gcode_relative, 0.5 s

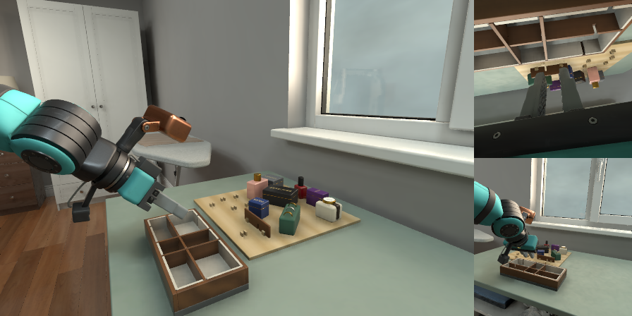R 686 18 95, 67 27 -69, -37 93 -1, 19. Camera 685 -451 297, 24 94 -23, 97 -26 -3

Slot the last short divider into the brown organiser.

G91 G1 X42.6 Y14.6 Z19.6 A-0.3 B1.2 C19.6 S26.0
